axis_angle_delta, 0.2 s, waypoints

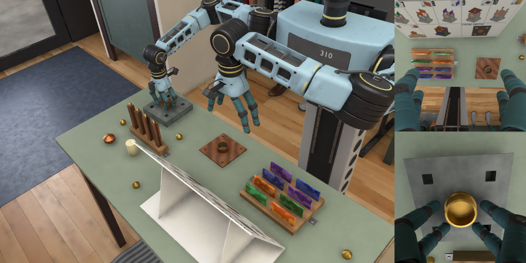R 316 -530 53, 0 0 -100, -2 100 0, 56, tips 19 -36 131, 19 36 132, -19 26 130, -19 -24 130. L 408 -52 314, 0 0 -100, 0 -100 0, 112, tips 19 66 131, 19 -66 131, -19 -66 131, -19 66 131. Base. Camera 903 434 895, -45 -59 -67, -74 67 -10

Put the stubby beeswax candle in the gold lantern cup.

right position: 0.0 0.0 0.1; rotation: -0.19 -0.97 -0.13 0.1; gripper: 5.2; thumb: 0.0 0.3 0.0; index: 0.0 -0.3 0.0; middle: 0.0 0.6 0.1; ring: 0.0 -0.8 0.1
left position: 0.0 0.0 0.0; rotation: -0.73 -0.68 0.07 0.1
base: 0.0 0.0 0.0
